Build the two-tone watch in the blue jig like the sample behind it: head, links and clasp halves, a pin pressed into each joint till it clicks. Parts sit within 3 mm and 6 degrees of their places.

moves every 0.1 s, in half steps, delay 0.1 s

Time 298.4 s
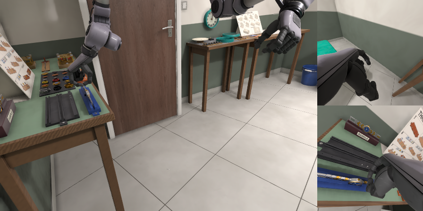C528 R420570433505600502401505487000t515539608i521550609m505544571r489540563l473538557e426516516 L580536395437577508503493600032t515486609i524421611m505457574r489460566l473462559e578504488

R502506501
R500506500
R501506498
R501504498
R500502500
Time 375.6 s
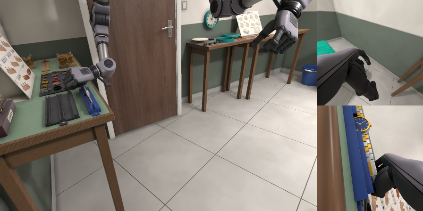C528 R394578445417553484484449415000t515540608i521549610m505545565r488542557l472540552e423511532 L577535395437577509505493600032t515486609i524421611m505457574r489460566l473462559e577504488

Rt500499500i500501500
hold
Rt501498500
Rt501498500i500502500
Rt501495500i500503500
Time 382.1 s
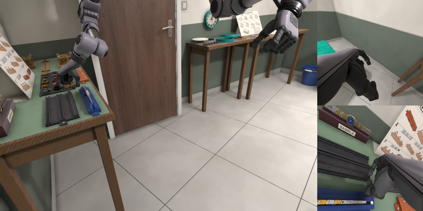C528 R398578447497600499401497487003t516533609i522560610m505544574r489540566l473538559e409505528 L577535395437577509505493600032t515486609i524421611m505457574r489460566l473462559e577504488

R502486501
R500488500
R500496500
hold
hold
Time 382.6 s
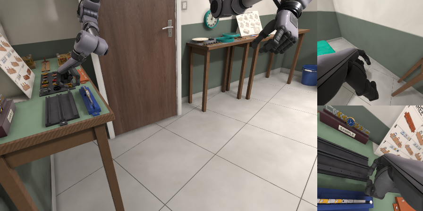C528 R399576447497600499401497487003t516533609i522560610m505544574r489540566l473538559e408505528 L577535394437577509505493600032t515486609i524421611m505457574r489460566l473462559e577504488

hold
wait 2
R492488497
R488480493
R483494493
R486514495500502500500
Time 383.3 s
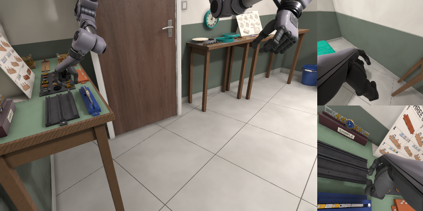C528 R397573446497600499401497486003t516533609i522560610m505544574r489540566l473538559e405503527 L577535394437577509505493600032t515486609i524421611m505457574r489460566l473462559e577504488

R492524497
R500524497
R502516501
R502506501
hold
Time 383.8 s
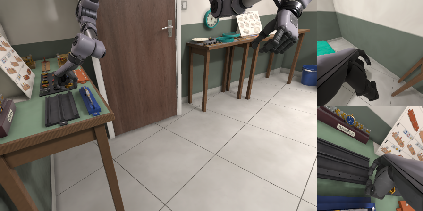C528 R396578445497600499401497487003t516533609i522560610m505544574r489540566l473538559e407504526 L577535395437577509505493600032t515486609i524421611m505457574r489460566l473462559e577504488

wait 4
Rt500502500i500496500
Rt500503500i500495500
Rt500504500i500495500
Rt500504500i500495500
Rt500504500i500495500
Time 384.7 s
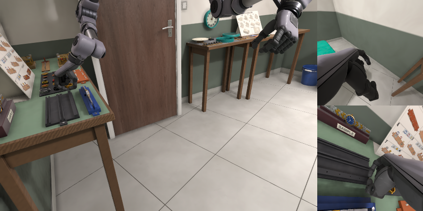C528 R396579445497600499401497487000t516537609i522554610m505544574r489540566l473538559e407504526 L577535395437577509505493600032t515486609i524421611m505457574r489460566l473462559e577504488

Rt500504500
Rt500501500i500499500
Rt500500499i500499499l500500499
Rm500500499r500500499
Rt500502499i500498499m500500498r500500498l500500498
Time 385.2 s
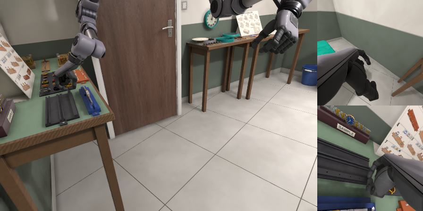C528 R396578445497600499401497487000t516539609i521551610m505544574r489540566l473538559e407504526 L577535395437577509505493600032t515486609i524421611m505457574r489460566l473462559e577504488

hold
hold
R500494500i500498499m500500499
R500486500r500501499
R500472500
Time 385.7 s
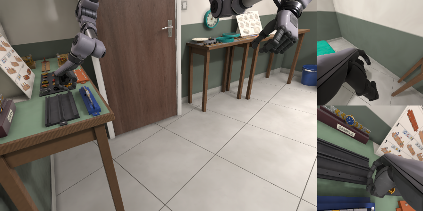C528 R396578445497600499401497487000t515539609i521551610m505544572r489540564l473538557e407504526 L577535395437577509505493600032t515486609i524421611m505457574r489460566l473462559e577504488

R500458500
R516456492
R547466480
R573482472
R576494471
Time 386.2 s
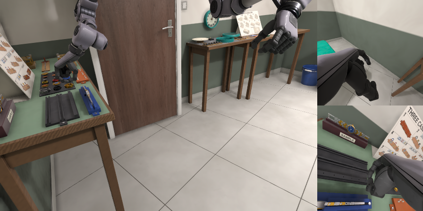C528 R402568443497600499401497487000t515539609i521551610m505544571r489541563l473538557e406504525 L577535395437577509505493600032t515486609i524421611m505457574r489460566l473462559e577504488

R558502475
R535510486
R516510495
R506506499
hold
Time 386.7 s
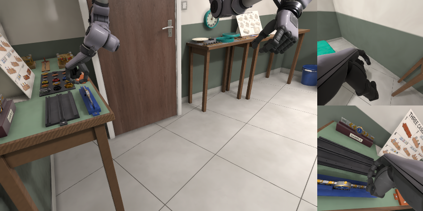C528 R413569439497600499401497487000t515539609i521551610m505544571r489541563l473538557e423514523 L577535395437577509505493600032t515486609i524421611m505457574r489460566l473462559e577504488

hold
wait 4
R509502504500500497500
R517502507502500494500
R517504507
R509504504
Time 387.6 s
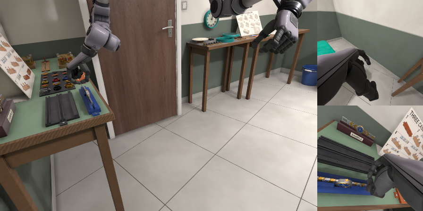C528 R415570440499600499401499487000t515539609i521551610m505544571r489541563l473538557e424514523 L577535395437577509505493600032t515486609i524421611m505457574r489460566l473462559e577504488

R503504502
R502506501
R500508500
R500506500
R500504500
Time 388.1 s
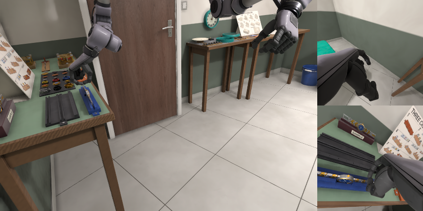C528 R417571440500600500401500487000t515539609i521551610m505544571r489541563l473538557e426515524 L577535395437577509505493600032t515486609i524421611m505457574r489460566l473462559e577504488

hold
hold
hold
R500502500t501503498i499495497
R500504500t501504498m500500498r500500499l500501498
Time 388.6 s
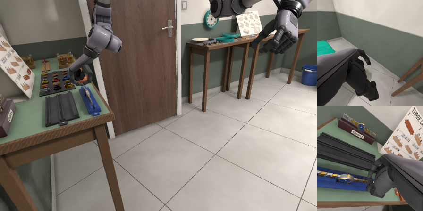C528 R417572440500600500401500487000t515539609i521551610m505544571r489541563l473538557e426515524 L577535395437577509505493600032t515486609i524421611m505457574r489460566l473462559e577504488

R502506501r500500498
R500508503m500500498
R500510503m500500498l500500499
R500512503501500498500r500500499
hold
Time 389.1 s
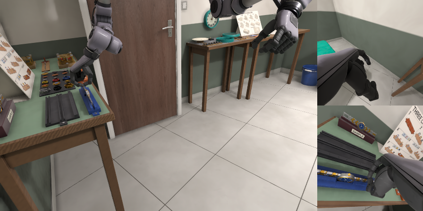C528 R417574441500600500401500487000t515539608i521550610m505544568r489541561l473538555e427515524 L577535394437577509505493600032t515486609i524421611m505457574r489460566l473462559e577504488

hold
hold
Rt501502499i500498498
Rt500500499i500499500
Rt500499500i500501500
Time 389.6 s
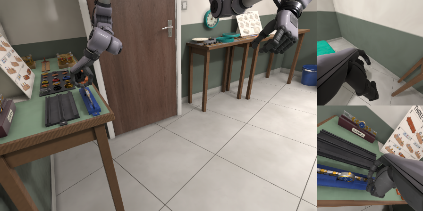C528 R417574441501600500401501487000t515539608i521551610m505544568r489541560l473538555e427515524 L577535394437577509505493600032t515486609i524421611m505457574r489460566l473462559e577504488

Rt500499500
Rt500499500i500502500
Rt500498500i500502500
Rt501495500i501507500m500500503r500500502l500500502
Rt501494500i501507500m500500504r500499504l500499503
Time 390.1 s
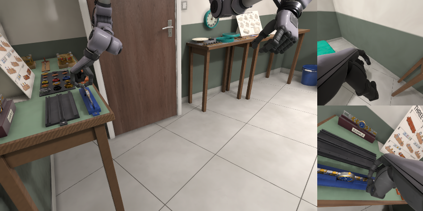C528 R417574441500600500401501487000t515537608i521553610m505544568r489541560l473538555e427515524 L577535395437577509505493600032t515486609i524421611m505457574r489460566l473462559e577504488

Rt500497500m500500505r500499504l500499503
Rr500500503l500500502
R502496501499500502500i500501500m500500502r500500502l500500502
R503488502498500503500
R504482505498500503500
